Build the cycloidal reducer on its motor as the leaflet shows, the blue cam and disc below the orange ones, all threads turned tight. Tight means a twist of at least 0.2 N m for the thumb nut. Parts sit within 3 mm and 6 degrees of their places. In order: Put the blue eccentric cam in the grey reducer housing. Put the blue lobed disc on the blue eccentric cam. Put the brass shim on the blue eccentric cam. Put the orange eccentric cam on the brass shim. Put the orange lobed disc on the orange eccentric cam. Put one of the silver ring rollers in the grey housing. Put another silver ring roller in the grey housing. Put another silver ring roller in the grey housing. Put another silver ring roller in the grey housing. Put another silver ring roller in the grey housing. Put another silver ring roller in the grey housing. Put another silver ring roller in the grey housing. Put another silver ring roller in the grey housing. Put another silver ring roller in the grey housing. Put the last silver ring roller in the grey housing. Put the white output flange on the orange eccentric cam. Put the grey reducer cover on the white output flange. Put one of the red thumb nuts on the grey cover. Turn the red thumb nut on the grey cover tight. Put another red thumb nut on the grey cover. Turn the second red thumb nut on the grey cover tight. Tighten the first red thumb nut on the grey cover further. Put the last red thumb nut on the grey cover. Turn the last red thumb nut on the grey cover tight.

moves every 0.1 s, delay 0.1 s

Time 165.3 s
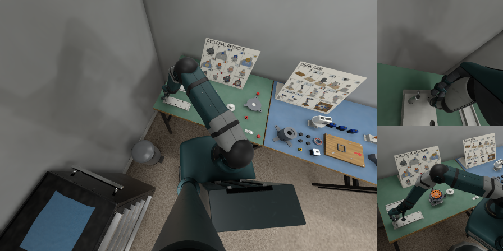C569 R460721401500600500448500586003t515537625i524554627m507555626e502593339

Rt501508497i499497498m499498498
Rt501510496m499498497
Rt501510497i499495498m500495498
Rt501506499m500496499
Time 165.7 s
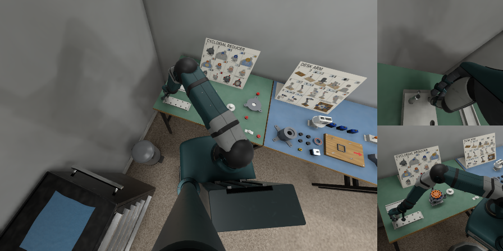C569 R460721401500600500448500586000t515539624i524554626m506555625e502593339

hold
hold
Rt501507498
R500497500
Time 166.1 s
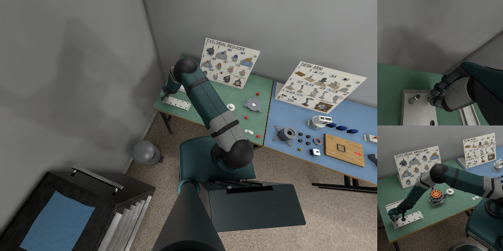C569 R460721401500600500448500586000t515538625i524553626m506554626e502593339

R500492500
R501486500
R503480499
R514474495500502500500
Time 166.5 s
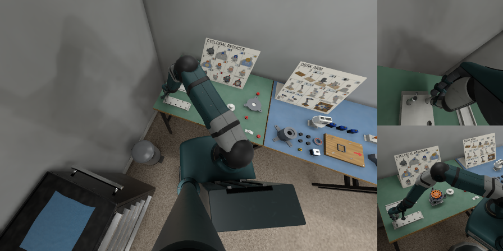C569 R460717401500600500448500586000t515538625i524553626m506554626e502591338

R527469491500504500500t501508497
R540471487500505500500m500496498
R549475484500507500500t501509497
R553480483499508500500
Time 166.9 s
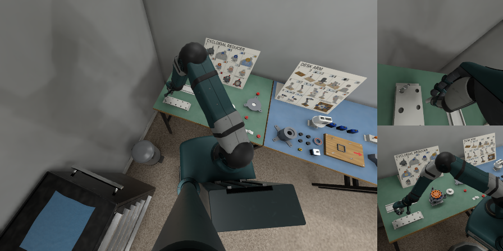C569 R472706397500600501453499588000t515539624i524553626m506554626e507578336

R554481483499508500500
R555482483500509499500
R556482483500509499500
R556482483499510499500
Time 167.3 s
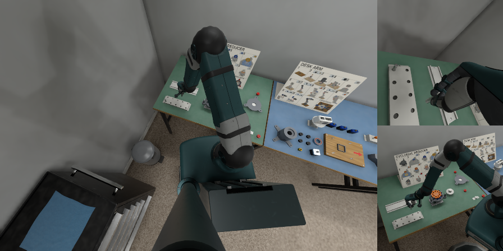C569 R493698390499600501464499593000t515539624i524553626m506554625e518565333

R556482483499511500500
R557483482500511500500
R557484482500512499500
R558488482499513499500
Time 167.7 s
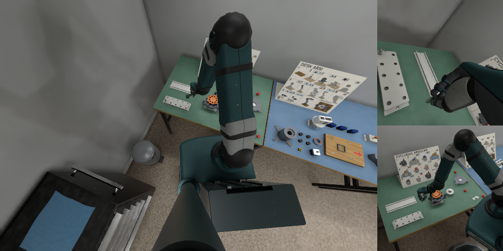C569 R515691382499600501479499598000t515539624i524553626m506554625e529555329

R558493483499513499500
R556502484500513499500
R551509485500512499500
R535516490500509500500
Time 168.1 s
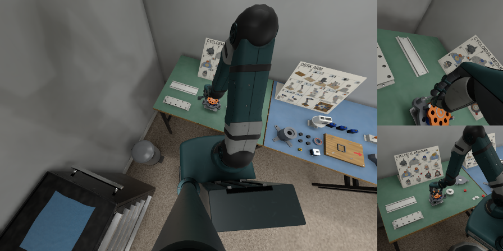C569 R536689375500600500497500600000t515539624i524553626m506554625e541550326

R518519495
R507514499
hold
R502501500500500500500
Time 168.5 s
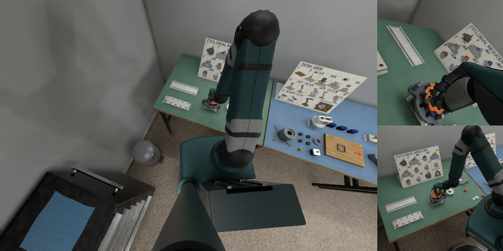C569 R543695373500600500503500600000t515539624i524553626m506554625e546555331

hold
hold
R501502500500499499500
R501504499501499499500
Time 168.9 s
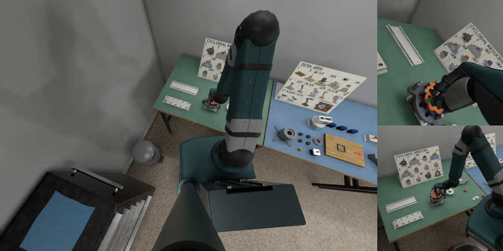C569 R543695373500600500503500600000t515539624i524553626m506554625e546555331

R500505499502499499500
R500506499502499499500
R500506500
R500506500
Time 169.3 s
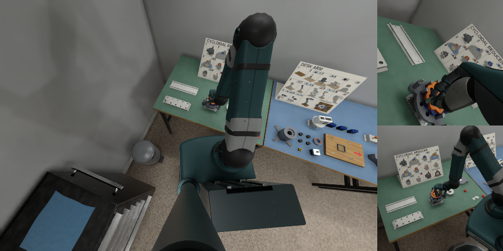C569 R544697373501600503501497600000t515539624i524553626m506554625e546557333

R500506500501500500500
R500506500
R500506500
R500506500
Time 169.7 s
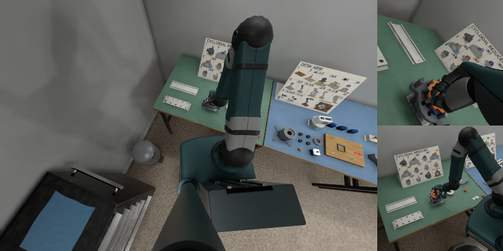C569 R544700373501600503501497600000t515539624i524553626m506554625e546560335

R500505500
R500505500
R501506501
R501506501
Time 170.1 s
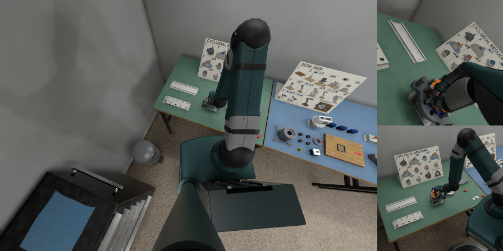C569 R544702373501600503501497600000t515539624i524553626m506554625e546562337

R500505500
R500504500
R500503500
R500502500
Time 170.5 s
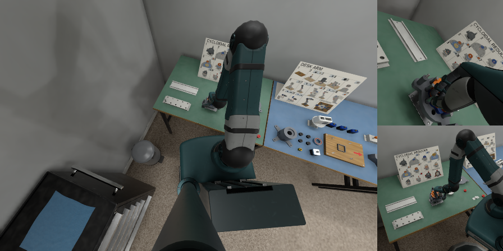C569 R544704373502600503501497600000t515539624i524553626m506554625e546564338

R500501500
hold
hold
Rt501506499i499496499
Rt500502500i500499500m500499500
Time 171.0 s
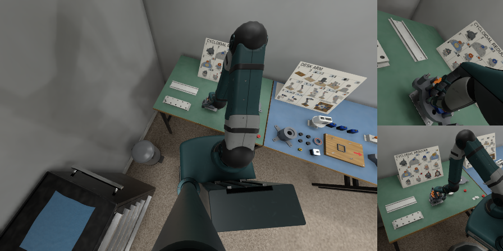C569 R544705373502600503501497600000t515539624i524553626m506554625e546565338

Rt500499500i500501500m500501500
Rt500497499i500504500m500504500
Rt500495500i500507500m500506500
Rt500493500i500511500m500508500
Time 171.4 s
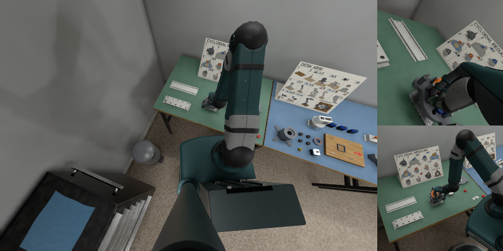C569 R544705373502600503501497600005t515537624i525556626m506557626e546565338

Rt500496500i499506499m500505500
Ri499502499m500502499
hold
Ri500499500m500499500
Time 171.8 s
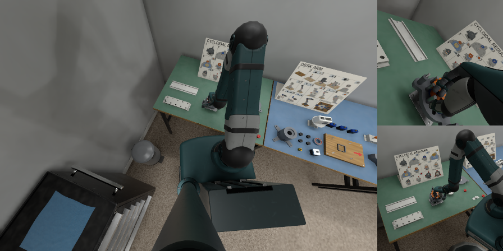C569 R544705373502600503501497600015t515532624i524562625m506562625e546565338

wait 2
R500498500
R500490500
R496482500499499500500
R483477503498495500500
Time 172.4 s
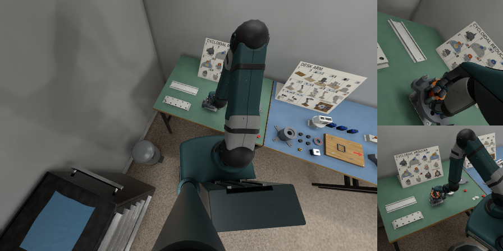C569 R544702373501600503501497600015t515532624i524562625m506562625e546564337

R468477507497492500500
R453486510497488500500
R444496511498486500500
R440504511500486501500
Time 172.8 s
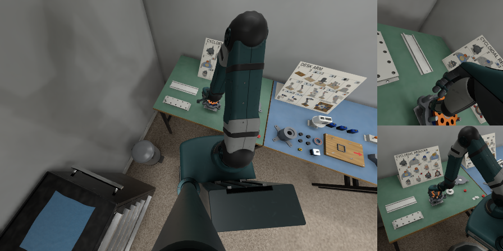C569 R530695376502600500488500599015t515532624i524562625m506561625e540556331

R439507511500487501500
R439509511500487501500
R439510511500488501500
R439511511500488501500
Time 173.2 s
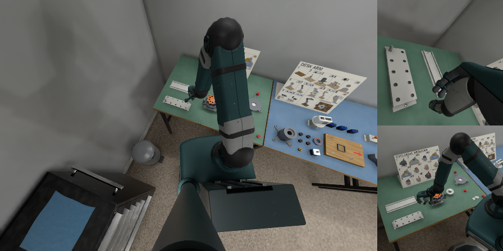C569 R506698381501600500469500595015t515532624i524562625m506561625e526559332

R439511511500489501500
R439511510500489501500
R440511510500490501500
R440511510500491501500
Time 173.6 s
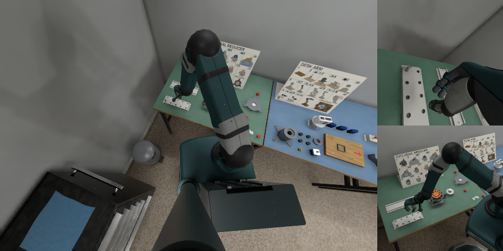C569 R482702386501600500455501589015t515532624i524562625m506561625e514567333

R442513510500492501500
R448518509501493501500
R459523507501494501500
R475527504
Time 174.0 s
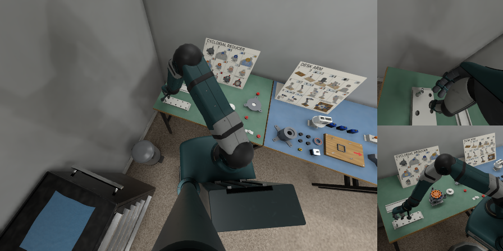C569 R461709390501600500445500584015t515532624i524562625m506561625e503577333

R489528501
R497525499
R500520499
R500511500
